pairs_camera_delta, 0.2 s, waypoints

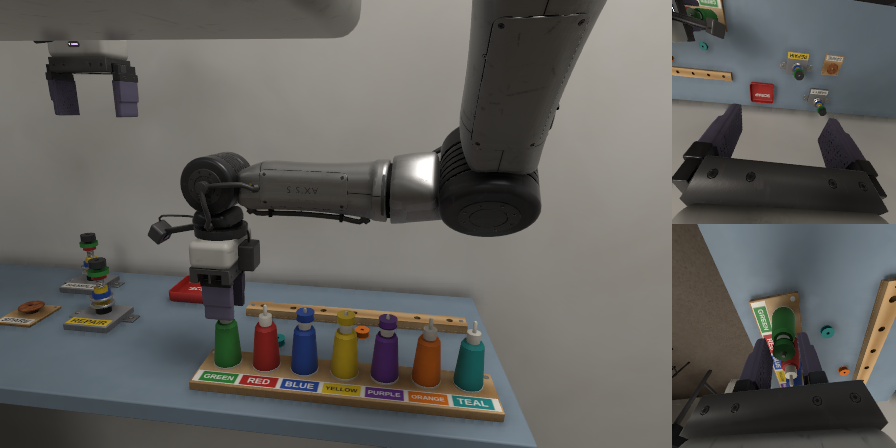R -156 112 583, -3 96 28, 12 -27 96, 33. L -365 -176 629, -2 96 27, -98 -8 19, 94. Base. Camera 378, 2 -96 -27

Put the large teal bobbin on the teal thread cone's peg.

R: position x=+2 y=-15 z=-3 | base forward=+0 left=+0 turn_left=+0.0
